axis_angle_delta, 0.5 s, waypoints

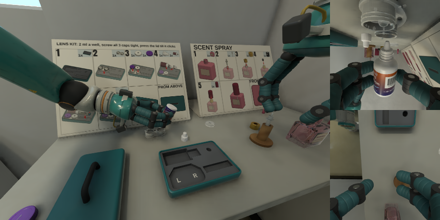R 313 -289 131, -1 0 -100, 100 6 -1, 32, tips 0 -25 145, 12 24 147, -12 24 147. L 467 -95 66, -13 -95 -27, 99 -14 0, 26, tips 0 22 145, 12 -21 146, -12 -21 146. Base. Head -14 26. Camera 194 -23 216, 87 -22 -44, -25 -97 0

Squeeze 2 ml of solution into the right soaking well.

right gripper: 3.2; thumb: 0.0 -0.1 0.0; index: 0.0 0.0 0.0; middle: 0.0 0.0 0.0
left position: 0.0 0.0 0.0; gripper: 1.1; thumb: 0.0 -1.2 -0.4; index: 0.0 1.1 -0.4; middle: 0.0 0.9 -0.3
head: 0.0 -0.1
